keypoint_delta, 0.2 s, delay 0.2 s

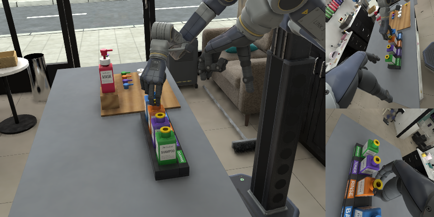R -36 474 966, -7 100 0, -24 -1 -97, 24, tips 15 26 124, 23 64 125, 6 66 125, -10 43 56, -22 42 51. L 135 276 654, 0 100 0, 70 0 -72, 96, tips 15 12 123, 23 -106 124, 6 -106 125, -10 -40 66, -21 -39 60. Base. Camera 627, -2 46 89, 100 3 0

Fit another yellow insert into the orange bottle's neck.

R493488502516500508513501490t500494500i500505500m500505500r500500500l500500500 L500500500t500500500i499500500m500500500r500500500l501500500 B500500500
